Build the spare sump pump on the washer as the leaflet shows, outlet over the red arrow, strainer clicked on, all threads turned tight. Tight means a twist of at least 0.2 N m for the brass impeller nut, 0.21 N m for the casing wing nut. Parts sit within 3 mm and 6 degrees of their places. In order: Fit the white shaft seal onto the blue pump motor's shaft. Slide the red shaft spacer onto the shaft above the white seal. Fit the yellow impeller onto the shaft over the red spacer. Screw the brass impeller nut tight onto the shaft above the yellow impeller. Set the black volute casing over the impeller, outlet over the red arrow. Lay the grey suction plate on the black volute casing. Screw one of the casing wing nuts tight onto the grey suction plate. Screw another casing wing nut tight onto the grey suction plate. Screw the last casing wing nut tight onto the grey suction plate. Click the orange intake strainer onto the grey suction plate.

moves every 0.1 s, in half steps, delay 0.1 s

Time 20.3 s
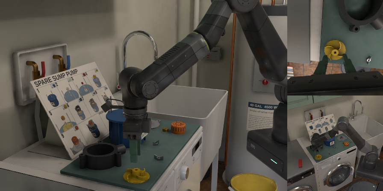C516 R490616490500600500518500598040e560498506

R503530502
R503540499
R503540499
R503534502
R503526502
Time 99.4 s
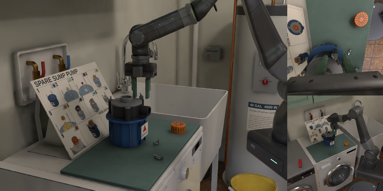C516 R493591568500600500595500468039e570485545

R509456480502472501492
R519464452500434500500
R522476433500406500500
R524490427500396500500
R525502422500394500500
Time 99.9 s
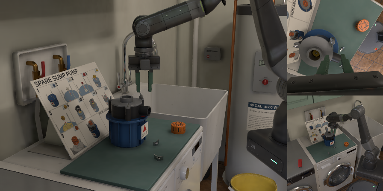C516 R497582557500600500598500522031e576481540

R528514417500392500500
R529530416498402499500
R528550417498422499500
R525568425500446500500
R521582434500472500500
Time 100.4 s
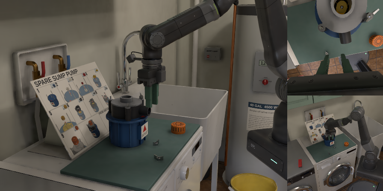C516 R504591535500600500547500588031e580479532

R520588443
R519590448
R516580455499500502500
R512560465
R509536480
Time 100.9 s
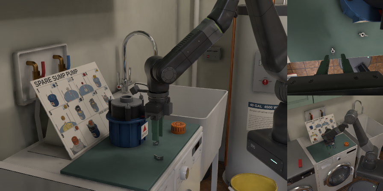C516 R508614521500600501539499592031e570486522

hold
R503500499
R502498501
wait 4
R500498500
hold
R502500501
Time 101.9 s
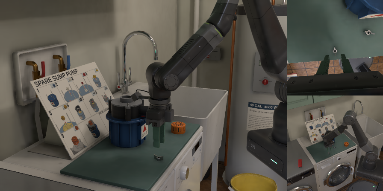C516 R509617519500600500540500592031e568487520

hold
R502502501
R502518501
R502536501
R500544500
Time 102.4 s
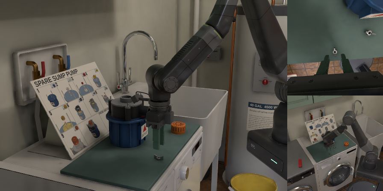C516 R509620519500600500540500592031e567488520

R502542501
R502536501
R502528501
R503516499
hold
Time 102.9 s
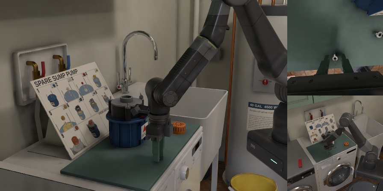C516 R508630519500600500540500592031e560494518

hold
R502498501500500500469
hold
hold
hold
hold
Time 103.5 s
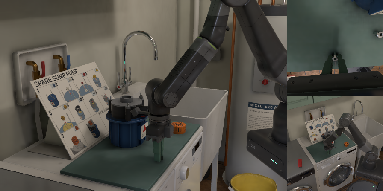C516 R508631519500600500540500592013e560495518

hold
R501478503
R495452507
R483430517
R468416529
R459410535
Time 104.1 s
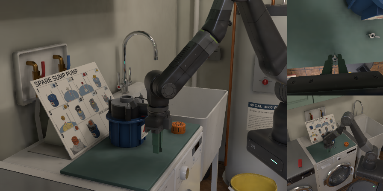C516 R507622521500600500540500592013e564490520

R458410536
R459412538
R459412538
R459412538
R457414538
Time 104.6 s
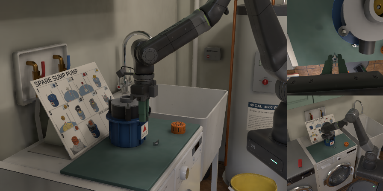C516 R495598531500600500540500592013e570485528

R454432541
R453458543
R466490532
R481510516
R495510504
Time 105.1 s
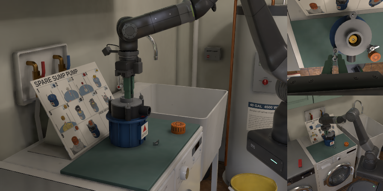C516 R483583541500600500540500592013e567486533

R502502501
hold
hold
R501506498
R501512498
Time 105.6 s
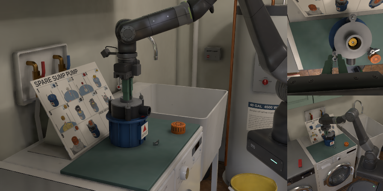C516 R482585542500600500540500592013e566487533

R503512499
R503508499
R503508499
R503510499
R503510499
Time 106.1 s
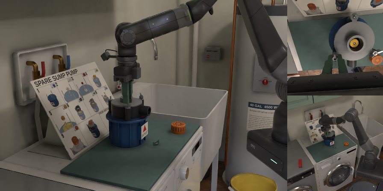C516 R482588542500600500540500592013e565488533

R503510499500508500500
R503506499500548500500
R503500499500592500500
R502500501500612500500
R502500501500608500500
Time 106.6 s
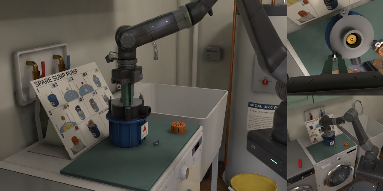C516 R482590542500600500569500572013e564488533

R502500501500568500500
hold
hold
hold
R501500498500500500519
hold
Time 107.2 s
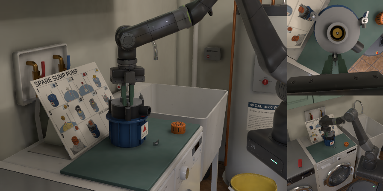C516 R482590542500600500596500529013e564489533

hold
hold
hold
hold
R501492491500498500500
R497486476500492500500
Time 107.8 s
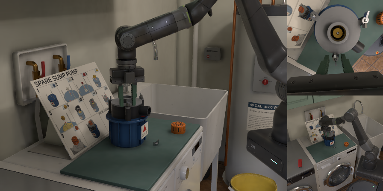C516 R482590541500600500596500529032e564489533

R491486467500488500500
R486492471500488500500
R482496480500488500500
R478500490499486502500
R474500502499486502500
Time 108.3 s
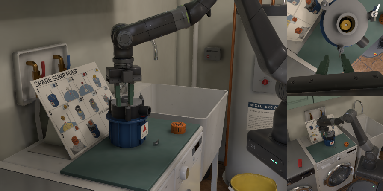C516 R479588535501600500593499538032e563490530

R477500516500488500500
R482498526502488501500
R487498532501486503500
R499498533499486502500
R509498528500488500500
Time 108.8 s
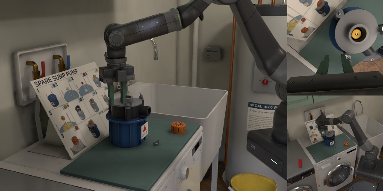C516 R473588539500600500587500549032e559493532

R519498518502488501500
R526498511502486501500
R533498501500486500500
R535500488501488498500
R532500476501488498500
